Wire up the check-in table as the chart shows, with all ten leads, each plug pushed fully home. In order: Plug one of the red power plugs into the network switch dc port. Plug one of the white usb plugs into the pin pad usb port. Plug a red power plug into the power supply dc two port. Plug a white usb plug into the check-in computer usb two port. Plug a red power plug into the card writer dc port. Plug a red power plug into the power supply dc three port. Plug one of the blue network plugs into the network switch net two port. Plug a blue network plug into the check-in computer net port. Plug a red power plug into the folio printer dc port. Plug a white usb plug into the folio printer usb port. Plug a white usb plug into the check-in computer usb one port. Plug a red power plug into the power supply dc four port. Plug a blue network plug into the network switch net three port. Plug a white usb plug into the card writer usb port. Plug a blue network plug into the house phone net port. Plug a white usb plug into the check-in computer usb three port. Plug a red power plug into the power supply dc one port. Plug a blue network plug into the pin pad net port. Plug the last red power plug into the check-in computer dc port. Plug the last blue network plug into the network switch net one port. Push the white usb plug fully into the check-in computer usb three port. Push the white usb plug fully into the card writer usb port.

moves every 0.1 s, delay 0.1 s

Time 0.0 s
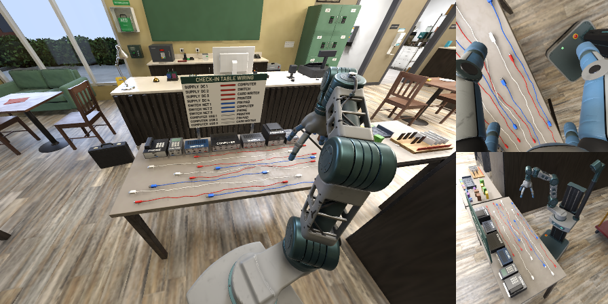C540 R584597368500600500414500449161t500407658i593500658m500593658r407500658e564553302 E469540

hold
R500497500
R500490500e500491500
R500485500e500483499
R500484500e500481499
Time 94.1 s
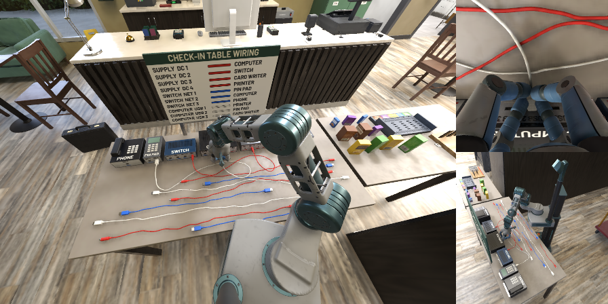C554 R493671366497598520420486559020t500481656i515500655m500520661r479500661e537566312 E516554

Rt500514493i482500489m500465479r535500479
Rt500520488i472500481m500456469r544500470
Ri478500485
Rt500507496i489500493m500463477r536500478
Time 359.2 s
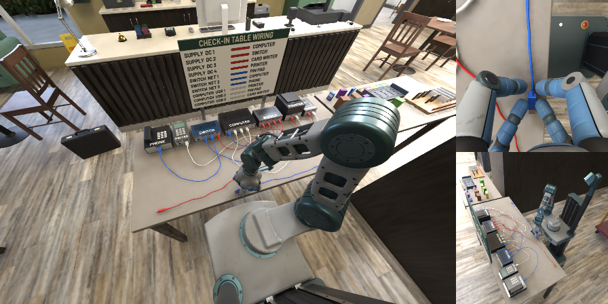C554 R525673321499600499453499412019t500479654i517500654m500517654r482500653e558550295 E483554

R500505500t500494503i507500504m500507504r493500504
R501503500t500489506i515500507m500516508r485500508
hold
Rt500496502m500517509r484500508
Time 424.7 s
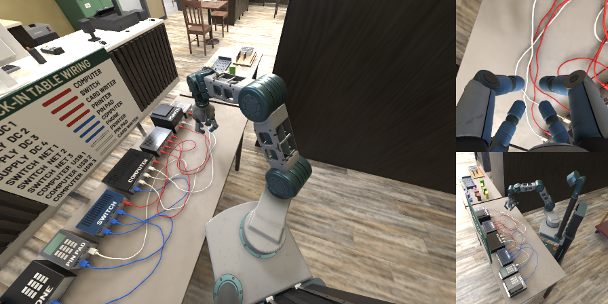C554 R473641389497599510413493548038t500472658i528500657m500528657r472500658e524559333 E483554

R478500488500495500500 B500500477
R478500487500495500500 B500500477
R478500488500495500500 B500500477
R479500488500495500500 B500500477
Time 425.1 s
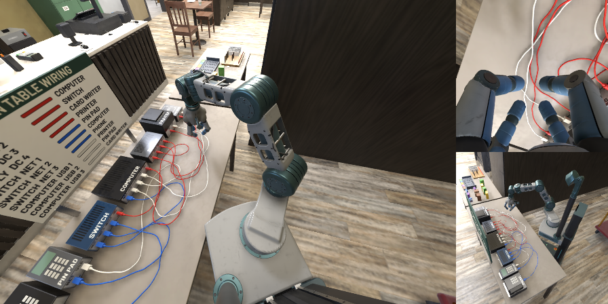C554 R463641384497599510409493542038t500472658i528500657m500528657r472500658e519560333 E483554

R479500487500495501500 B500500477
R479500486500495501500 B500500477
R480499487500496500500 B500500478
R481500487500496500500 B500500479
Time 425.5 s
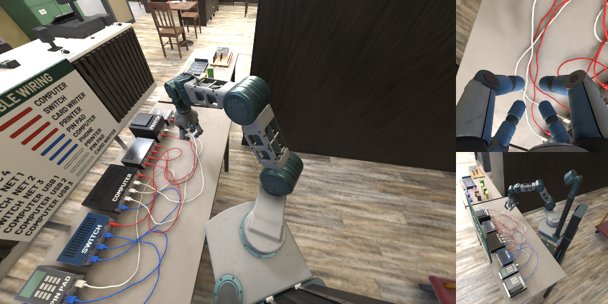C554 R453641378496599510406493535038t500472658i528500657m500528657r472500658e514560331 E483554

R481500486500495500500 B500500479
R482500486500495500500 B500500479
R482500487500496500500 B500500479
R483500487500496500500e491505497 B500500480
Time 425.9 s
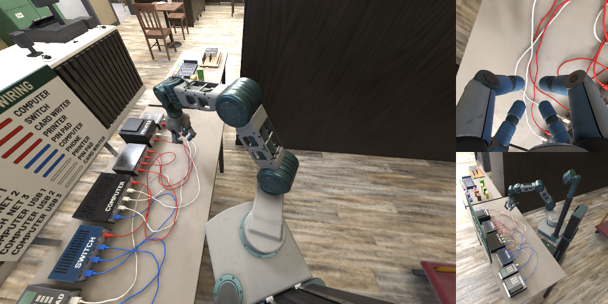C554 R446641373495599509405493529038t500472658i528500657m500528657r472500658e510560330 E483554

R483500486500496500500 B500500481
R484500486500496500500 B500500481
R484500486500496500500 B500500481
R485500487500496500500 B500500481
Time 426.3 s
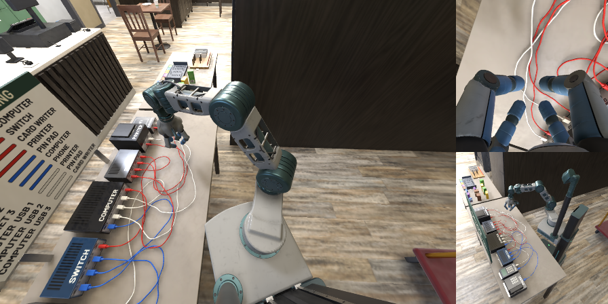C554 R440641367495599509403493523038t500472658i528500657m500528657r472500658e506562328 E483554

R486499487500496500500 B500500482
R486500486500496500500 B500500483
R486500486500496500500 B500500484
R487500487500496501500 B500500484
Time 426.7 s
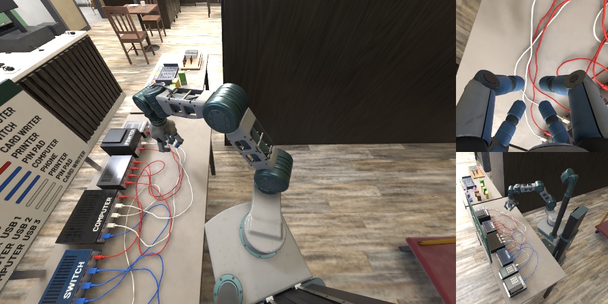C554 R433641361495599509402493517038t500472658i528500657m500528657r472500658e501562327 E483554

R488500488499497501500 B500500484
R489500488499497500500 B500500484
R489500488500497500500 B500500485
R489500488500497500500 B500500486
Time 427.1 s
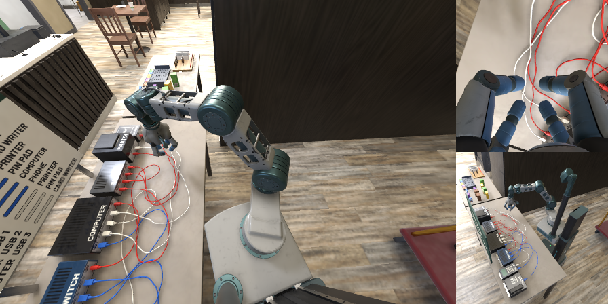C554 R428641355494599508401493512038t500472658i528500657m500528657r472500658e498563325 E483554

R489500487500496500500 B500500486
R489500488500497500500 B500500487
R491500489500497500500 B500500487
R492500489500497500500 B500500488
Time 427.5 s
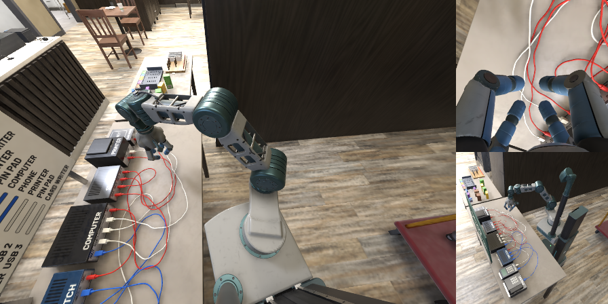C554 R424641350493599508401493508038t500472658i528500657m500528657r472500658e495563323 E483554

R492500490500497500500 B500500489
R491500490500498500500 B500500490
R492500490500498500500 B500500490
R494499491500498500500 B500500490
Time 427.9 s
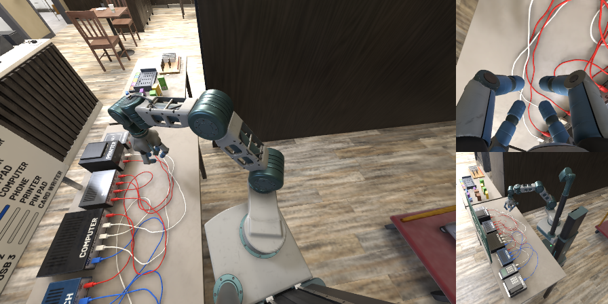C554 R420641346493599508400493504038t500472658i528500657m500528657r472500658e493564322 E483554

R494499492500498500500 B500500491
R494500492500498500500 B500500492
R494500492500498500500 B500500492
R495500493500498500500 B500500493
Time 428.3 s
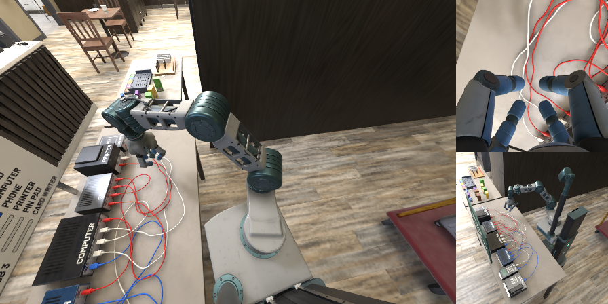C554 R417641343493599508400493501038t500472658i528500657m500528657r472500658e491564321 E483554

R496500494 B500500493
R496500494500498500500 B500500494
R496500494 B500500495
R497500494 B500500496
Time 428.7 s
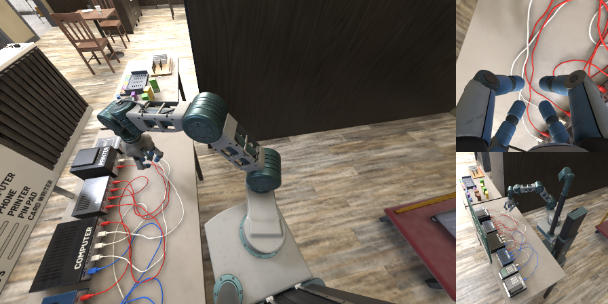C554 R416641340493599507400493499038t500472658i528500657m500528657r472500658e490564320 E483554

R497500495500499500500 B500500496
R497500496 B500500497
R498500497 B500500498
R498500497500499500500 B500500498
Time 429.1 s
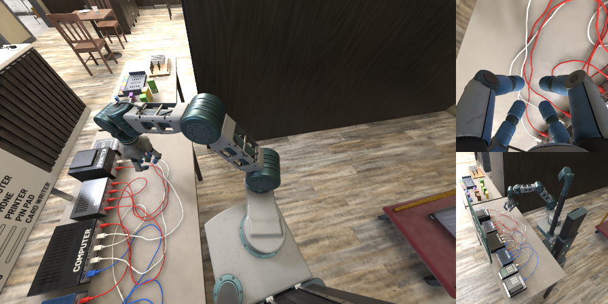C554 R415641339493599507400493498038t500472658i528500657m500528657r472500658e489564319 E483554

hold
R497500496500499500500
R495500490500498500500
R496500490 B502500501
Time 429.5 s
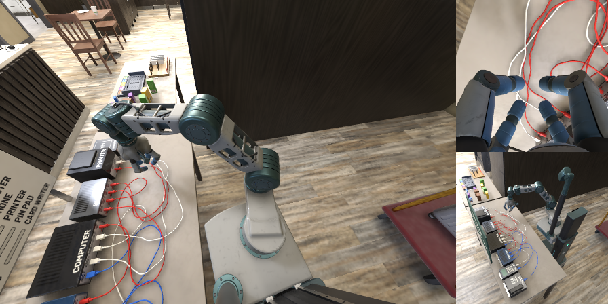C554 R413641336493599507400493496038t500472658i528500657m500528657r472500658e488564318 E483554

R499500494 B503500501
R501500497e501504499 B503500502
R502500496e502504499 B504500502
R502499495e503499498 B506500502
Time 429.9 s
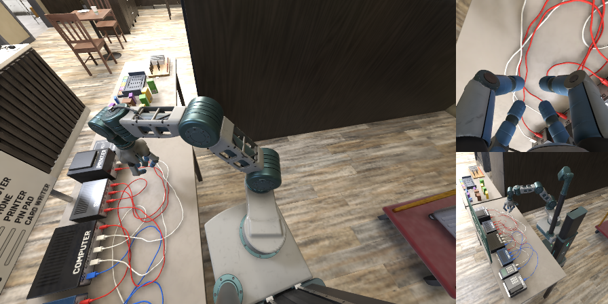C554 R413642334493599507400493495038t500472658i528500657m500528657r472500658e488566318 E483554

R502500496 B507500503
R503500494 B507500503
R505499493 B508500503
R505500493500501500500 B509500503
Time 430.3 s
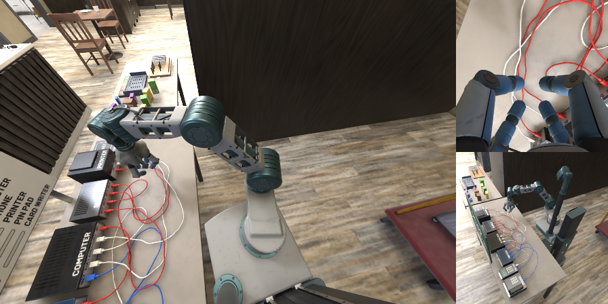C554 R415641332493599507400493496038t500472658i528500657m500528657r472500658e489564317 E483554

R504501493 B510500503
R505500492 B511500503
R506499491 B512500504
R506500491500501500500 B512500504
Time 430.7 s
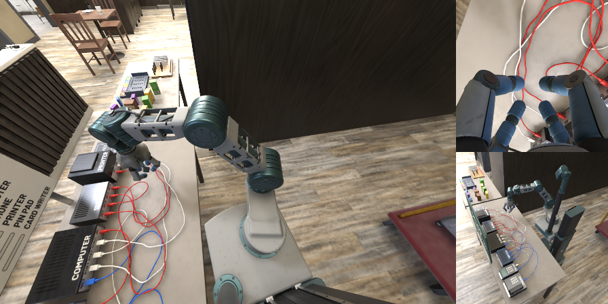C554 R417641328493599507400493496038t500472658i528500657m500528657r472500658e492563315 E483554

R505500490 B513500504
R506500489500501500500 B514500505
R507500490 B514500505
R507500489499501500500 B515500505
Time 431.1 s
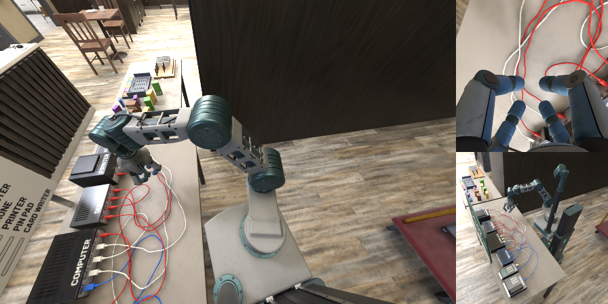C554 R419641324492599508400493498038t500472658i528500657m500528657r472500658e494561313 E483554

R508499489 B515500505
R507500489500501500500 B516500505
R508500488 B516500505
R507500488500501500500 B516500505
